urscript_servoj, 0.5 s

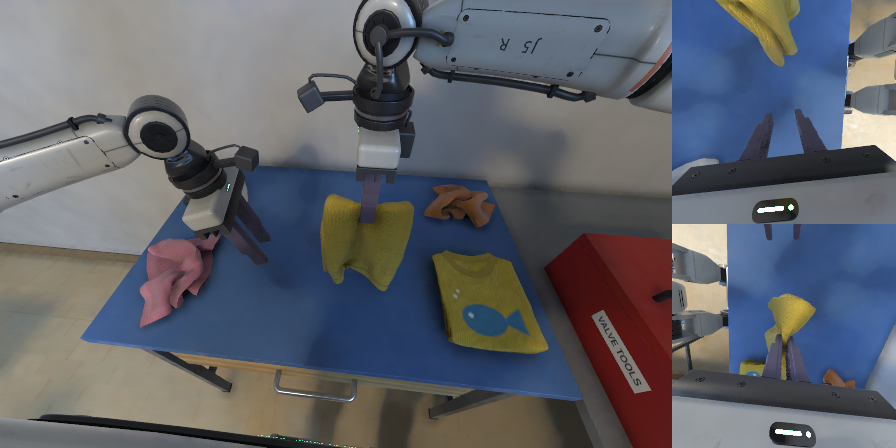R joints 105 13 -95 86 -75 90 -18, 457 -15 998, 0 0 -100, 100 -1 0, 8. L joints 76 56 -76 114 90 -82 -24, 427 183 911, 4 -26 -97, -99 -17 0, 42. Torso joints 349. Base. Head 6 49. Camera 148 8 1316, 66 7 -75, 10 -99 0
servoj([1.8365, 0.2346, -1.6561, 1.4999, -1.3103, 1.5693, -0.3078]) # right
rq_move(240) # right
servoj([1.3305, 0.9773, -1.3214, 1.9851, 1.5774, -1.4285, -0.4201]) # left
rq_move(172) # left
set_torso([0.349])
set_base([0.000, 0.000, 0.0000])
set_head([0.1007, 0.8495])

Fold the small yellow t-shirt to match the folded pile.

servoj([1.8941, 0.3033, -1.6452, 1.4965, -1.2634, 1.6209, -0.3726]) # right
rq_move(246) # right
servoj([1.3289, 0.9775, -1.3225, 1.9856, 1.5754, -1.4268, -0.4200]) # left
set_torso([0.350])
set_head([0.0986, 0.8500])
